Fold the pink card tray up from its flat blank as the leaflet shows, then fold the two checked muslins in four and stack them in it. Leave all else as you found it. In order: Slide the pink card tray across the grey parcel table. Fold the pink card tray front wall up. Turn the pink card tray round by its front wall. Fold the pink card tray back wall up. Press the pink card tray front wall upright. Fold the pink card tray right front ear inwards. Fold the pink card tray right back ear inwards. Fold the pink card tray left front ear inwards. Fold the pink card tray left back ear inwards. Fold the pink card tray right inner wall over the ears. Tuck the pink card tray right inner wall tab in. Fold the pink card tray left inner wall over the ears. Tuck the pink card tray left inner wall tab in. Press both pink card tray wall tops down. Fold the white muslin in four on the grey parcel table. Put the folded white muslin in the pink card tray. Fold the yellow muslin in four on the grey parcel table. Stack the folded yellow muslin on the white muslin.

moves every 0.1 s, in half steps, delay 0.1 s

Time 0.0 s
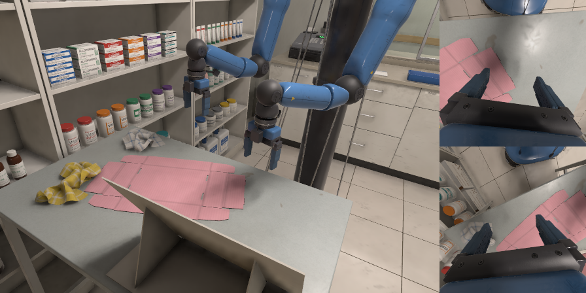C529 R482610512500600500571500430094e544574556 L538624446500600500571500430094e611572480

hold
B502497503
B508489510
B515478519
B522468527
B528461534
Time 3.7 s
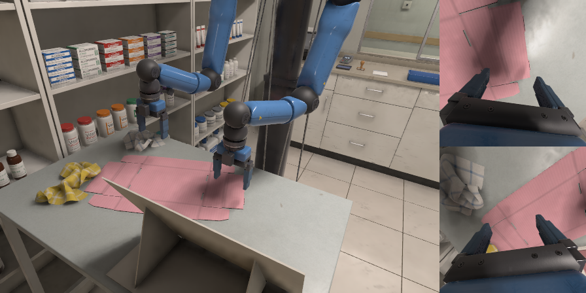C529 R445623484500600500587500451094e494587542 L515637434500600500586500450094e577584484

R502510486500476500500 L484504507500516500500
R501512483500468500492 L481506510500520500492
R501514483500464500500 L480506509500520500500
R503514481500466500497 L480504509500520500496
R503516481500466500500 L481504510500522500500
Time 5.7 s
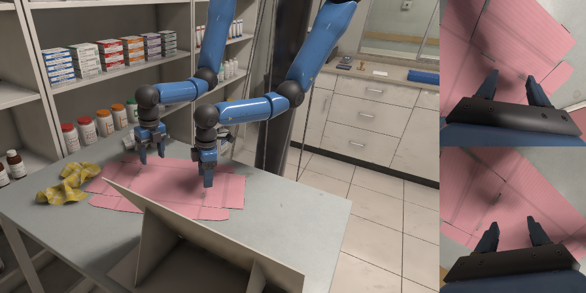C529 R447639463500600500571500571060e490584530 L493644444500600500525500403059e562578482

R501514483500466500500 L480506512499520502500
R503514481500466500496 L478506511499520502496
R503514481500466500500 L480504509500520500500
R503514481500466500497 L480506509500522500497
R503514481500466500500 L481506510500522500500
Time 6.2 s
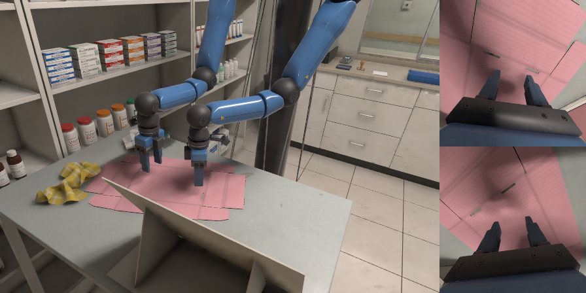C529 R447644458500600500540500592050e488582526 L487646447500600500502500400049e558576482

R503512481500466500497 L481506510500520500500
R501514483497466500500 L482512509502518501500
R503518484498468499500 L486518507502514501500
R501526490500480500500 L493522505
R500534497 L499524502500502500497
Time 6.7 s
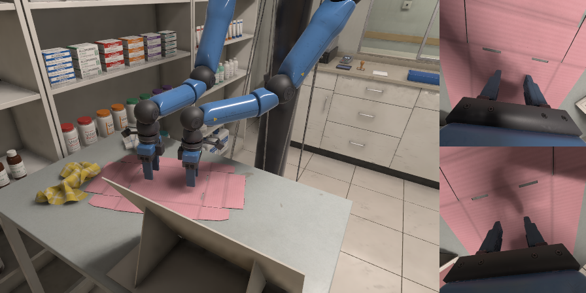C529 R448648453500600500513500599047e487580522 L483649449500600500488500401049e554574482

R502524501 L500514500500500500497
hold
hold
hold
hold
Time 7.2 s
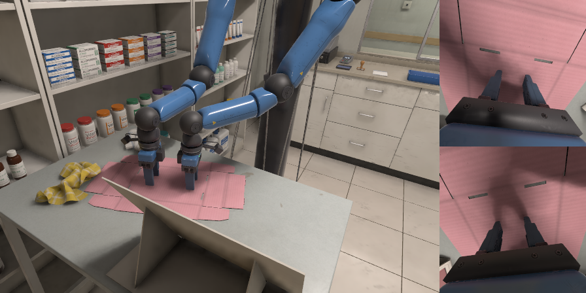C529 R448652453500600500512500599047e487580522 L483652449500600500488500401046e553573481

hold
L500500500
R500502500 L500502500
R500504500 L500504500
R500504500 L500504500
R500504500 L500504500
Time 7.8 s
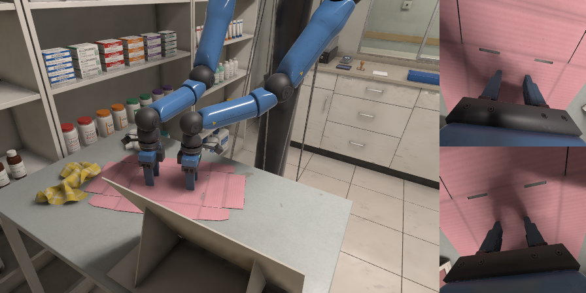C529 R448653453500600500512500599047e487580522 L483653449500600500488500401046e553573481

R500504500 L500504500
R500504500 L500504500
L500504500
R500504500
hold
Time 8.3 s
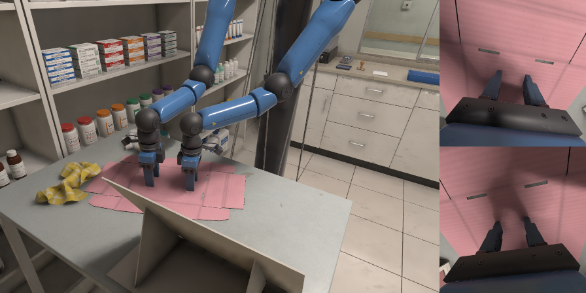C529 R448653453500600500512500599047e486580522 L482653449500600500488500401046e552573481

hold
R510504498500502500500 L508506496500502500500
R519504495500504500500 L519506493500504500500
R534504494500506500500 L531506487500506500500
R542504493500508500500 L541506482500508500500
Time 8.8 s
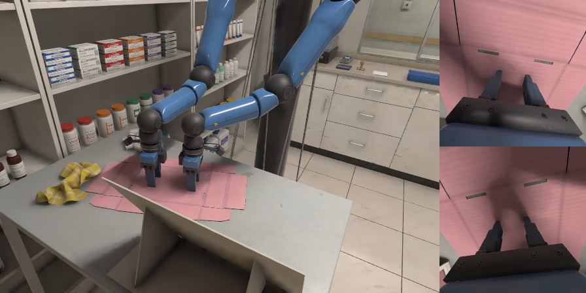C529 R452653452500600500515500599047e488580522 L486653447499600500484500401046e556575481

R546504491500508500500 L545506480500508500500
R546504489498508499500 L545506480498508499500
R545504490498508499500 L542506480500508497500
R543504492500508500500 L541506482501508498500
R543504492500508500500 L541506482500508500500
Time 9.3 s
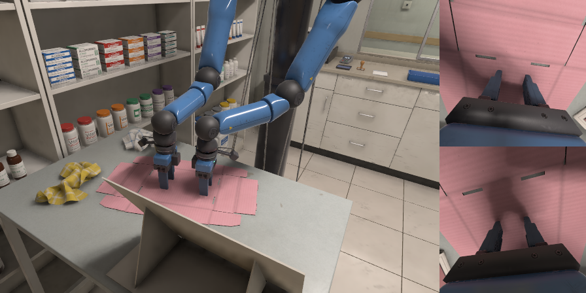C529 R463653450500600500522500598047e493582523 L497653443500600500478500403046e565579482

R543504492500510500500 L541506482500508500500
R545504490500510500500 L541506482500508500500
R546504491498508499500 L542506480500508500500
R546504491500508497500 L542506480500508500500
R545504490501508498500 L541506482500508500500
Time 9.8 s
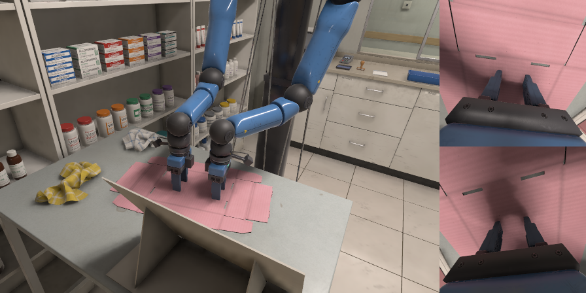C529 R475653448500600500530500595047e497582524 L508653438499600500470500405046e573583484

R545504490500508500500 L539506481500508500500
R545504490498508499500 L539506481500508500500
R543504492500508500500 L541506482498508499500
R546504491500508500500 L542506480498506499500
R545504490498508499500 L542506480500508500500
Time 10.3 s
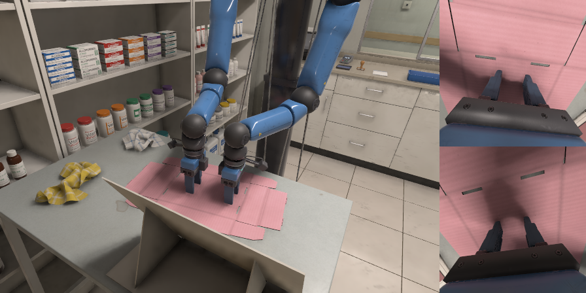C529 R488653445500600500538500593047e500582523 L520653433500600500462500407046e579585485

R545504490500508500500 L541506479500508500500
R545504490500508500500 L542506480500508500500
R543504492501510498500 L542506480500508500500
R543504492500510500500 L541506482498508499500
R543504492500508500500 L542506480498508499500
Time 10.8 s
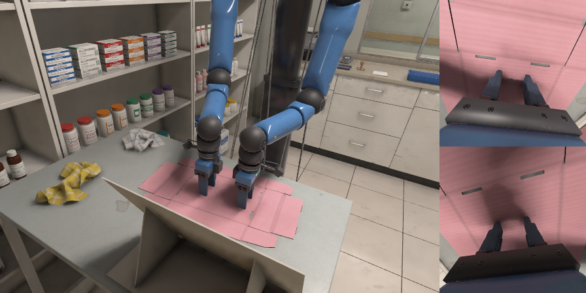C529 R499653443499600500545500589047e504582522 L529653428500600500455500411046e584586486

R543504492498508499500 L542506480500508500500
R542504490500508500500 L541506479500508500500
R535504493500506500500 L534506484498506499500
R525504495 L526506488498504499500
R513504497500502500500 L515506494
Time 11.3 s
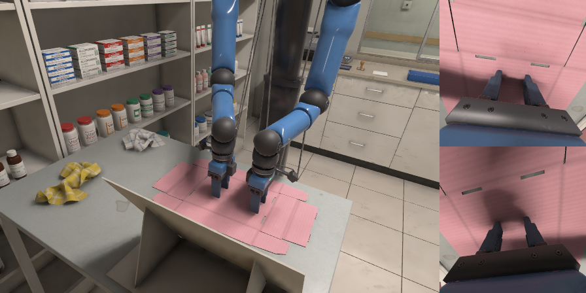C529 R509653441500600500550500587047e507581520 L538653424499600500450500413046e587587487

hold
hold
L504494498501500498506
L507484504500500500515
L511484522
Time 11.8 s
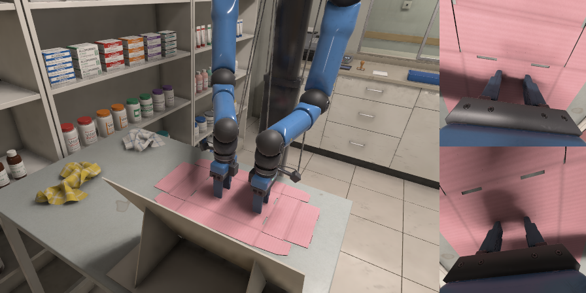C529 R509653441500600500551500586047e507581520 L539651424500600500450500414046e588587487

L518494544497498500524
R500506500 L525500552
L525500552499498502509
L525500552
R500508500 L523502550500498500509
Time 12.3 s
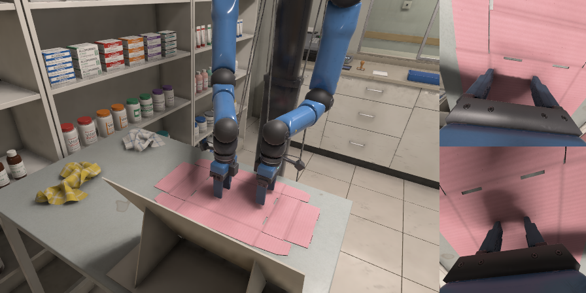C529 R509653441500600500551500586047e507581520 L546650438499600498451498413079e597589500

L523502550499498502500
L523500550499498502506
L523502545
R500510500 L516506534500498500500
L509508518
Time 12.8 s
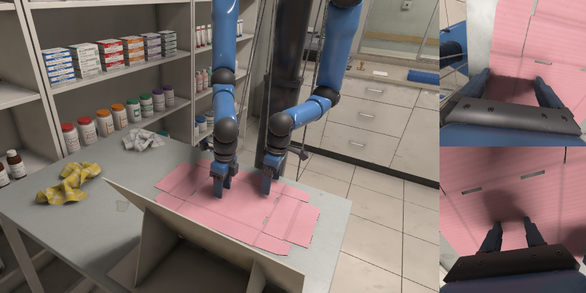C529 R509653441500600500551500586047e507581520 L551651451498600497453497412094e607588511

L503510505
hold
hold
hold
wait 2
L498502496
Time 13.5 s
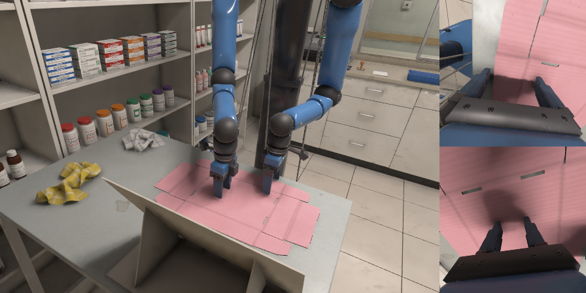C529 R509653441500600500551500586047e507581520 L552652452498600497453497412094e608588511

hold
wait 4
L500502500
L500504500
L500504497
L500504497
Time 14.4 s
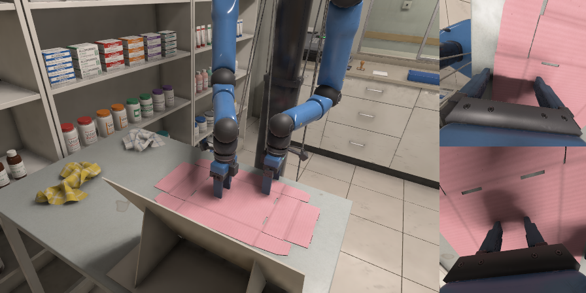C529 R509653441500600500551500586047e507581520 L552653452498600497453497412094e607588511

hold
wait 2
L500502497
L498502496
L497500495
L496500492
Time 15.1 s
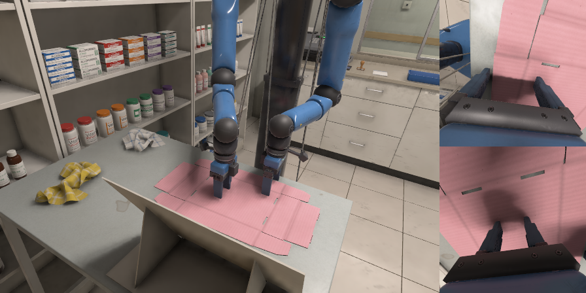C529 R509653441500600500551500586047e507581520 L551653451498600497453497412094e607588510

L496500492
L496500492
L498500493
L496500492
hold
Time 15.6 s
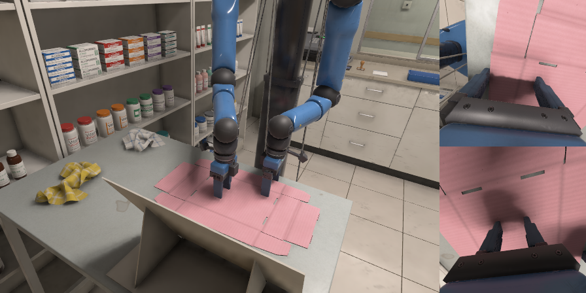C529 R509653441500600500551500586047e507581519 L551653450499600498453497412094e606588509

hold
hold
L497498497
L497494497
L497492495
L497490495
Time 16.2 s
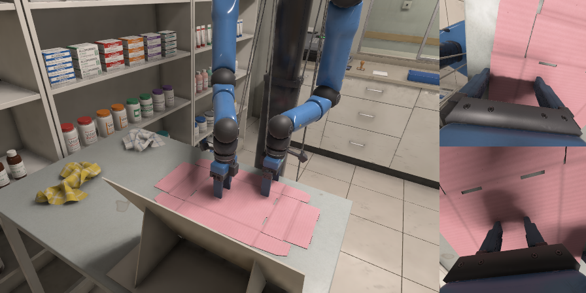C529 R509653441500600500551500586047e507581519 L551653449499600498453497412094e606588509

L497486495
L498488496
L498490496
L500490497
L498488496
